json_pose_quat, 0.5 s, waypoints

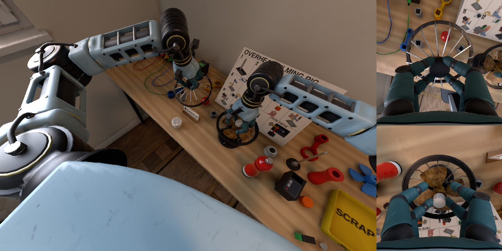R 445 -33 948, 0 0 -100, 53 85 0, 39, tips 19 -28 131, 19 28 131, -19 19 131, -19 -19 131. L 497 197 1037, 37 -3 -93, -9 -100 0, 13, tips 20 14 129, 19 -15 130, -19 -16 130, -19 16 130. Base. Head 25 59. Camera 117 30 1383, 47 22 -85, 42 -91 0
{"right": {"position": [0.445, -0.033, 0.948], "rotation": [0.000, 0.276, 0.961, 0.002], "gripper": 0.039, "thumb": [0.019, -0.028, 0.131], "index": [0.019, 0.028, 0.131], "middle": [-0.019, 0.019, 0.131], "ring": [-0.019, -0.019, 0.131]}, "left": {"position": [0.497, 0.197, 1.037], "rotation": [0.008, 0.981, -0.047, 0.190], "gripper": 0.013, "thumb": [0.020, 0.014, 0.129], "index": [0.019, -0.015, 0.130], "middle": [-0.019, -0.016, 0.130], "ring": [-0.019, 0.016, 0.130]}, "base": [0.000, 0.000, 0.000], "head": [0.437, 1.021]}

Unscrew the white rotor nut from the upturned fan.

{"right": {"position": [0.453, -0.033, 0.950], "rotation": [0.001, 0.458, 0.889, 0.001], "gripper": 0.035, "thumb": [0.019, -0.026, 0.131], "index": [0.019, 0.026, 0.131], "middle": [-0.019, 0.020, 0.131], "ring": [-0.019, -0.020, 0.131]}, "left": {"position": [0.497, 0.197, 1.038], "rotation": [0.008, 0.981, -0.048, 0.189], "gripper": 0.000, "thumb": [0.018, -0.007, 0.119], "index": [0.019, 0.019, 0.109], "middle": [-0.019, 0.019, 0.108], "ring": [-0.019, -0.018, 0.109]}}
